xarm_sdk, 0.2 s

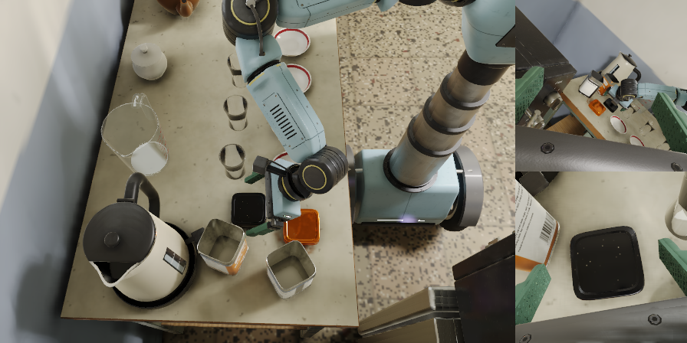R 367 -547 922, 4 -65 -76, -100 -7 1, 110. L 364 79 1233, 47 -88 -7, -80 -45 40, 110. Camera 667 -494 1711, -43 -5 -90, -3 100 -4
right.set_servo_cartesian([366.5, -546.6, 921.6, 179.6, -40.5, -85.6])
right.set_gripper_position(847)
left.set_servo_cartesian([364.2, 78.9, 1232.7, 99.9, -66.0, 18.8])
left.set_gripper_position(850)

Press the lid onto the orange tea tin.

right.set_servo_cartesian([369.7, -536.7, 938.8, 179.5, -40.5, -76.4])
right.set_gripper_position(850)
left.set_servo_cartesian([364.0, 79.0, 1232.8, 99.9, -66.0, 18.8])
